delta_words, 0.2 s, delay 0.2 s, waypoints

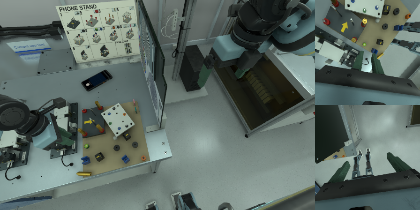R 188 307 267, 0 100 0, 95 0 30, 110. L -291 513 151, 22 98 0, 57 -13 -81, 24. Base. Camera 655, 3 87 50, 100 -4 0

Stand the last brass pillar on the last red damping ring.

R right 0 tipaway 0 L right 13 down 1 near 91 tipaway 9 cw 32 tipright 8 B500500500
